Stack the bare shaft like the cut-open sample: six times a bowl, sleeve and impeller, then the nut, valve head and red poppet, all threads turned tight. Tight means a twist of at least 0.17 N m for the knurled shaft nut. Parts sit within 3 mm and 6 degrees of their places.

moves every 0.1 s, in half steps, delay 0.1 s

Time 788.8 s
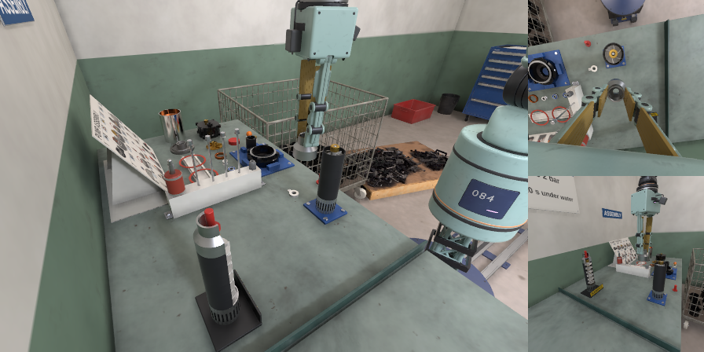C532 R526557386498600499524500403040e624405413

R573472538501496494500
R560490532500496496500
R541510521
R524518510
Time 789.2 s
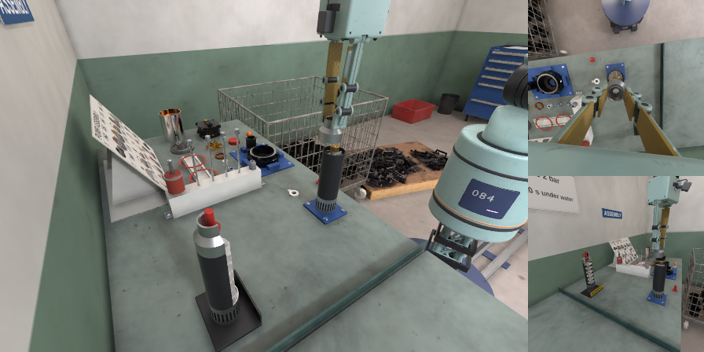C532 R543550395499600499528499404040e638397419

R507516504
hold
hold
hold
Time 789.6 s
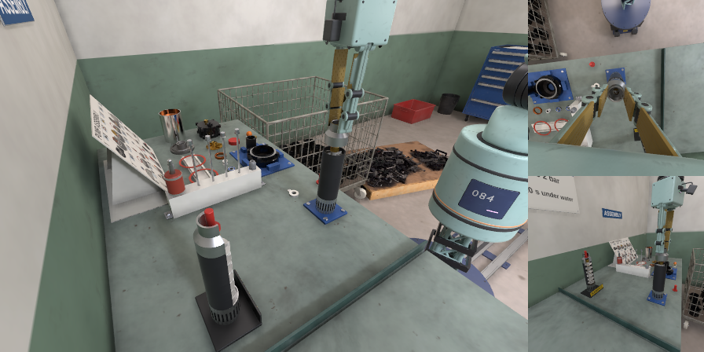C532 R546553396500600500528500404040e638397419

R500510500
R500522500
R500526500
R500518500
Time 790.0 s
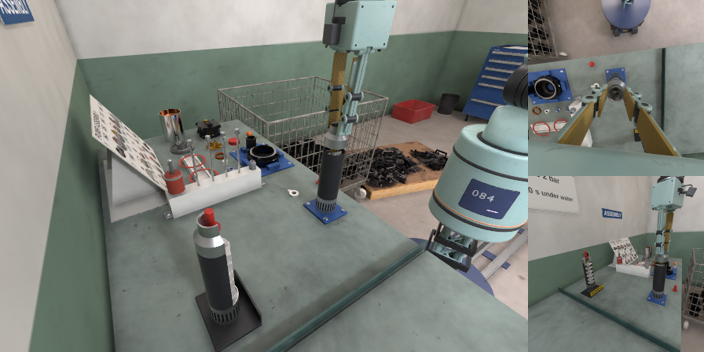C532 R546556396500600500528500404040e636398419

R500510500
R500508500
hold
R500500500
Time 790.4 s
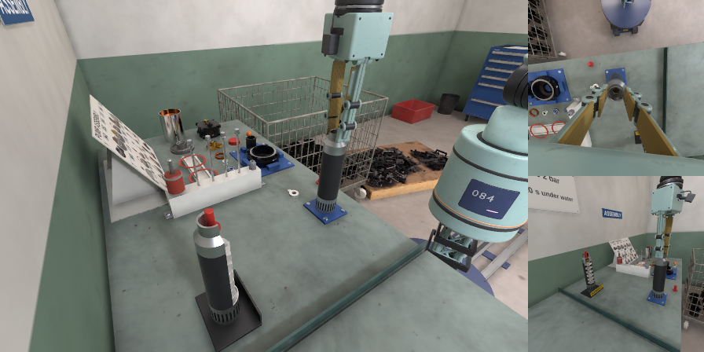C532 R546559396500600500528500404040e634399418

hold
hold
R500502500500500500510
R500502500500500500509
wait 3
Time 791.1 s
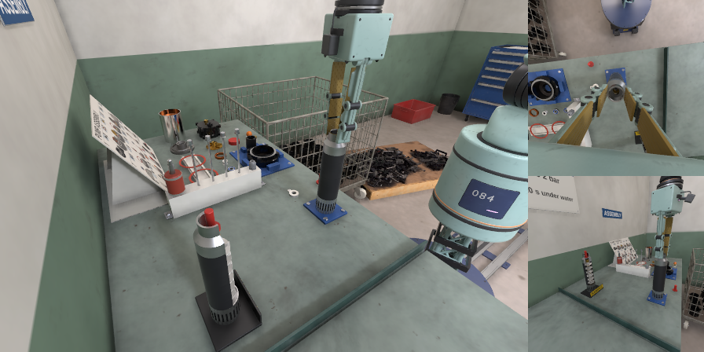C532 R546559396500600500528500404049e634399418

hold
R500490500
R500470500
R501452507500500500481
R501442519
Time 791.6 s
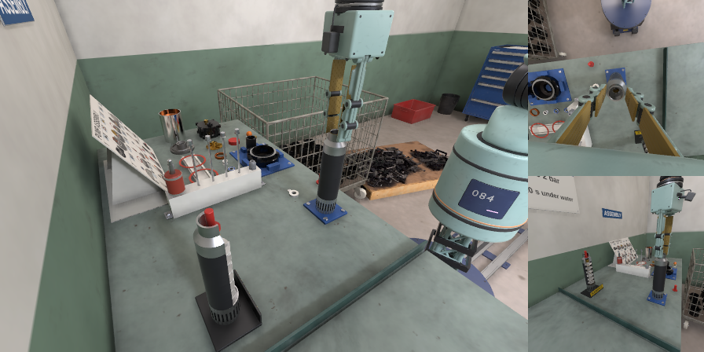C532 R546558396500600500528500404049e636398418

R504450540
R505468564
R505494577
R504522583
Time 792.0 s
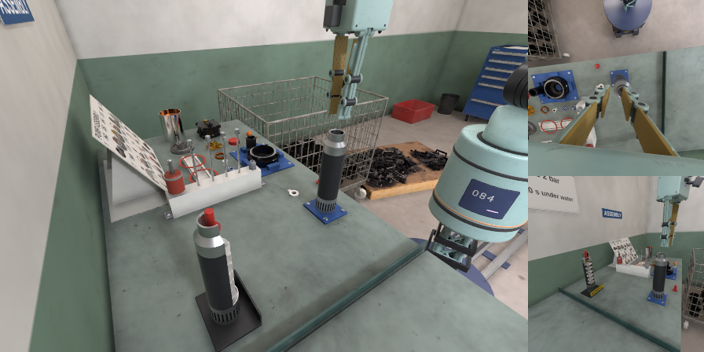C532 R547547404499600499528500404030e643395423

R505548577
R505568568
R505584555
R502594544
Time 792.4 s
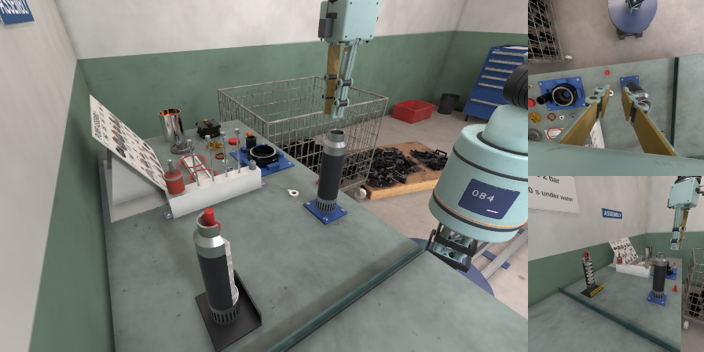C532 R548553418500600498528498404030e639396430

R503598533
R501598523
R502600517
R502602513
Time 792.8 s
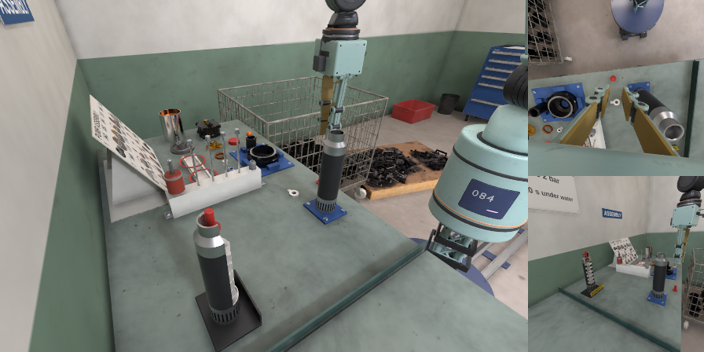C532 R549575428501600499528499404030e626402432

R500598509
R502590505
R501572503
R502552501
